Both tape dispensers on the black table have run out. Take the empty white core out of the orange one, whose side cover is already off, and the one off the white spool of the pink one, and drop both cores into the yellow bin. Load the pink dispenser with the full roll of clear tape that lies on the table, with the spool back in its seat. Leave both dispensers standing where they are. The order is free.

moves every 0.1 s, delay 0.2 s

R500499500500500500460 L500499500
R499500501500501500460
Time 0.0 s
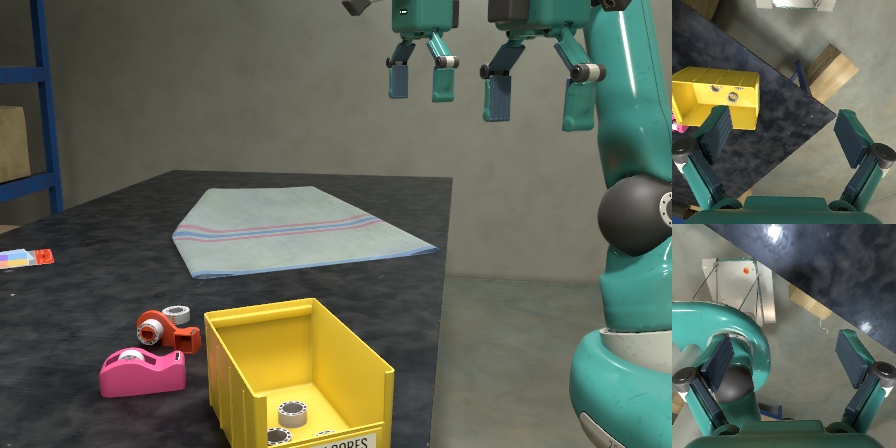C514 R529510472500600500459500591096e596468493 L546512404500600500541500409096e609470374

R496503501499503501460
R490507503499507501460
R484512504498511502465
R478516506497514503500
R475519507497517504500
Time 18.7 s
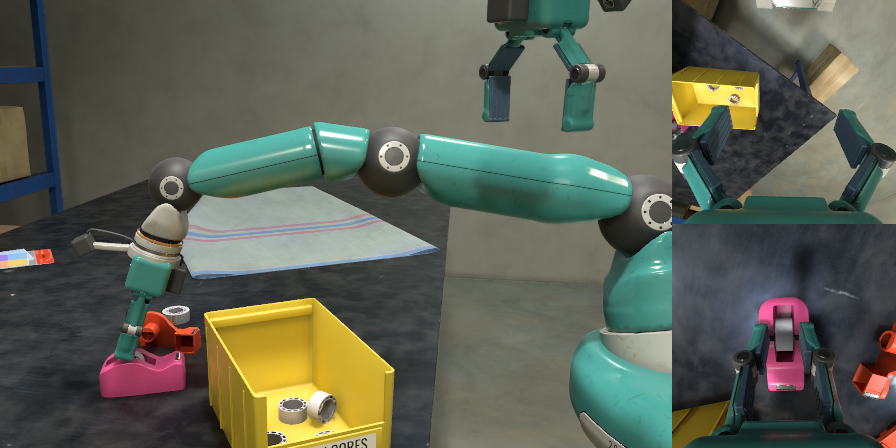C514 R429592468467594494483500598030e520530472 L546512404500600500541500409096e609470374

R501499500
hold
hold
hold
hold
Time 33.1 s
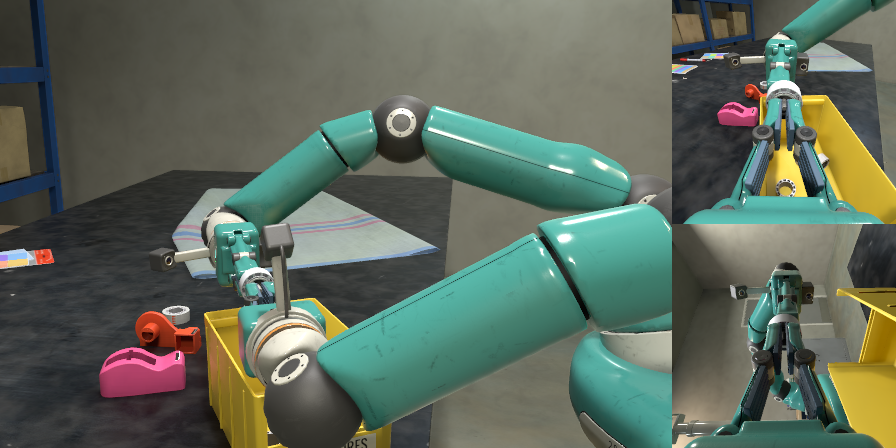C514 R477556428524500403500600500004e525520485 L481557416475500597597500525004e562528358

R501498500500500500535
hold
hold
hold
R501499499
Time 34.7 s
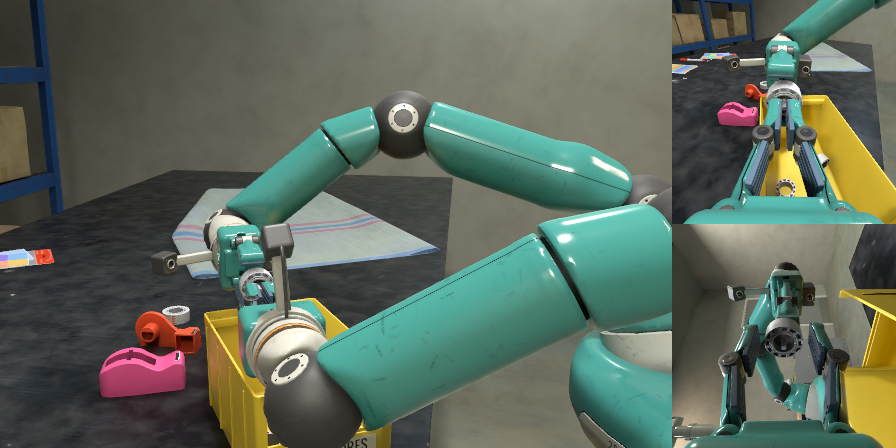C514 R478556424524500403500600500049e526518484 L481557416475500597597500525004e562528358

hold
hold
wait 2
R501499501500500500490
hold
hold
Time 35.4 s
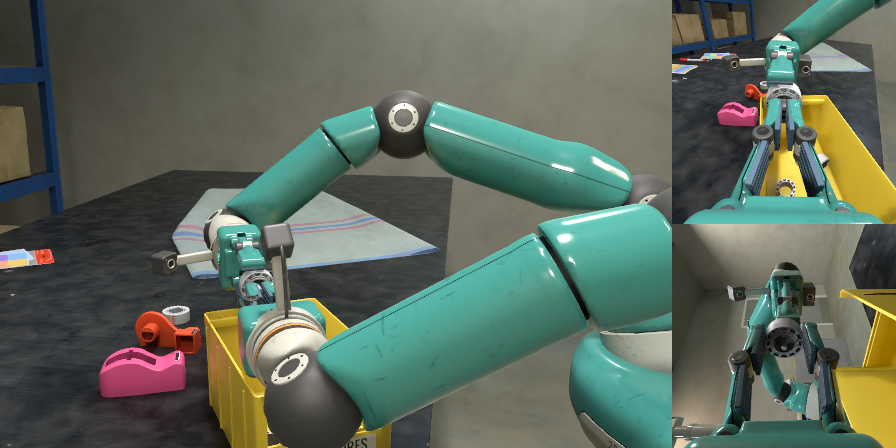C514 R478556424524500403500600500036e526518484 L481557416475500597597500525004e562528358

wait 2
R500498502
R500498504
R499499507
R498499510
R498499512
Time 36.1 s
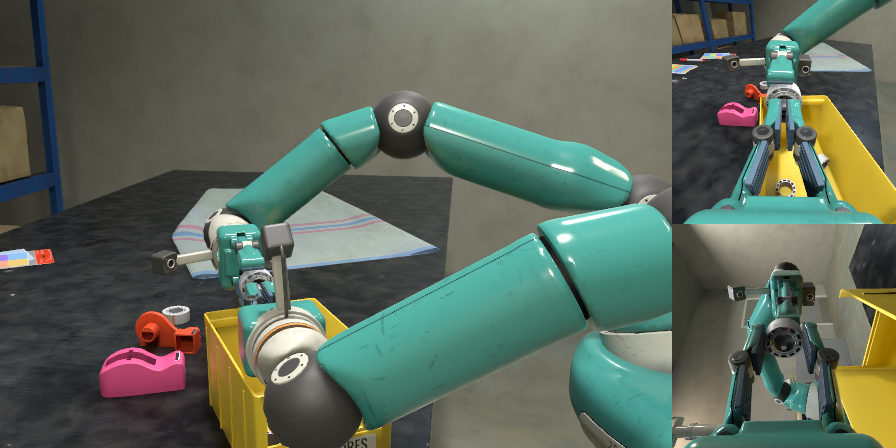C514 R478556425524500403500600500036e526518485 L481557416475500597597500525004e562528358

R498498512
R498498512
R498498511
R499499507
R500499504
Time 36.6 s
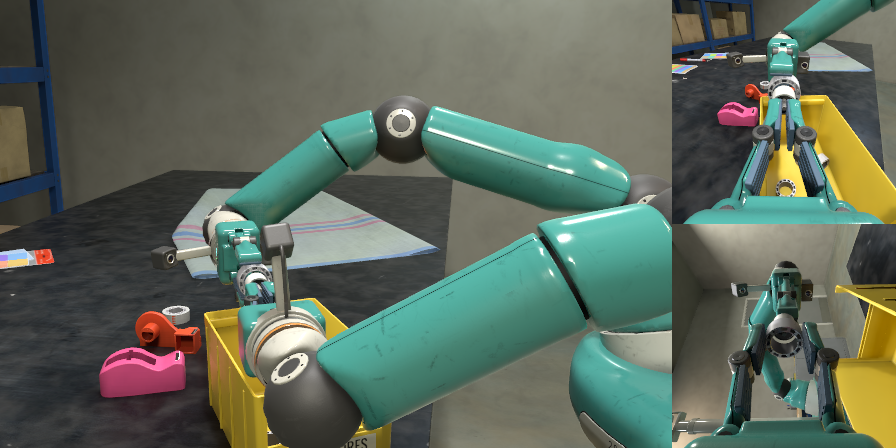C514 R476556430524500403500600500036e525521487 L481557416475500597597500525004e562528358

R500498502
hold
hold
R501499500
hold
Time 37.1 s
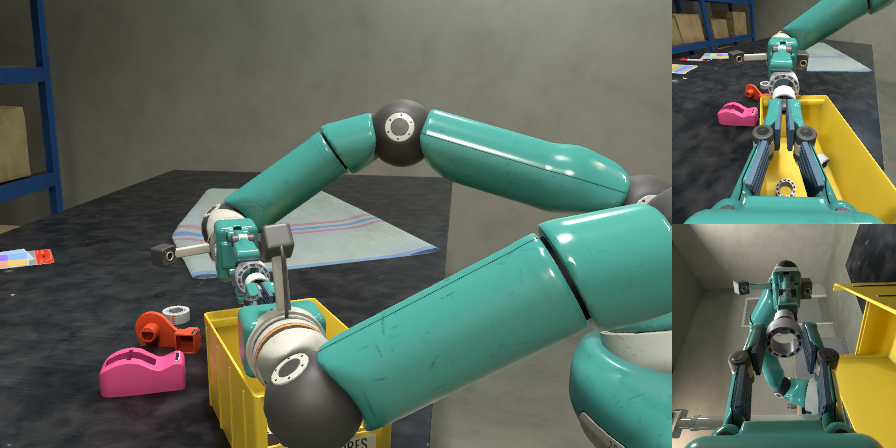C514 R476556433524500403500600500036e525522487 L481557416475500597597500525004e562528358

hold
R502499502501501501500
R502500504503502501500
R503501507507503502500
R503503509510505503500
R504504510513507503500
R506506509515508504500
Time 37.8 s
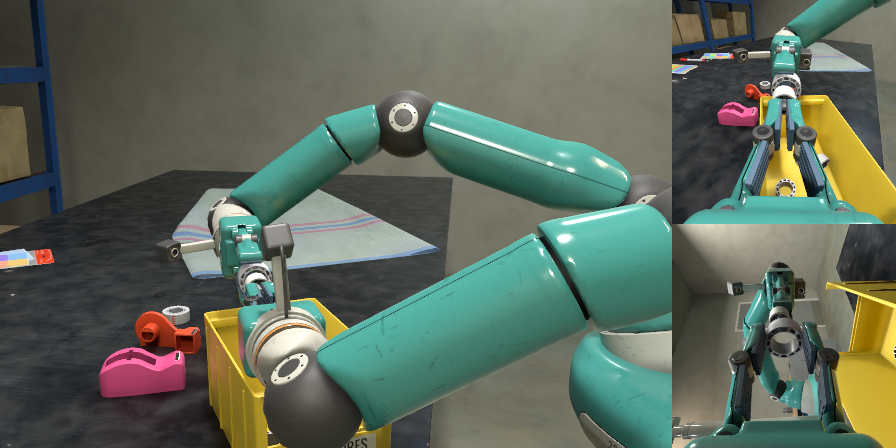C514 R476557435520507402498600506036e527519489 L481557416475500597597500525004e562528358

R507509506516508504500
R508511504516508504500
R508512502516508504500
R509512501516508504500
R509512500516508504500
